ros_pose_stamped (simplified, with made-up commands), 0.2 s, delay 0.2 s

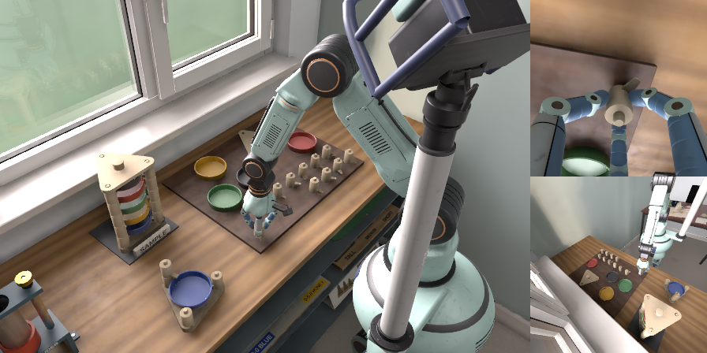R 407 100 50, 1 0 -100, 32 95 0, 24, tips 0 -20 146, 18 10 146, -16 10 146. Base. Camera -195 761 1041, 50 -56 -66, -74 -67 2
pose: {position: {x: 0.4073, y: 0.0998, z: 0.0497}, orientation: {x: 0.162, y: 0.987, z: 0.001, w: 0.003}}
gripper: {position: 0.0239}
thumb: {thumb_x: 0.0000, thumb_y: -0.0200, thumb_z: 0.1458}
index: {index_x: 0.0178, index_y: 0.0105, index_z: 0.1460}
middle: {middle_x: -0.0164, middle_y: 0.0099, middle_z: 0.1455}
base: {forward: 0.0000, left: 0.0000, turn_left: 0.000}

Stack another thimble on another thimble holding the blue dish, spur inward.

pose: {position: {x: 0.4050, y: 0.1107, z: 0.1118}, orientation: {x: 0.211, y: 0.977, z: 0.001, w: 0.004}}
gripper: {position: 0.0092}
thumb: {thumb_x: 0.0000, thumb_y: -0.0010, thumb_z: 0.1368}
index: {index_x: -0.0052, index_y: -0.0035, index_z: 0.1320}
middle: {middle_x: 0.0046, middle_y: -0.0031, middle_z: 0.1325}
base: {forward: 0.0000, left: 0.0001, turn_left: 0.000}
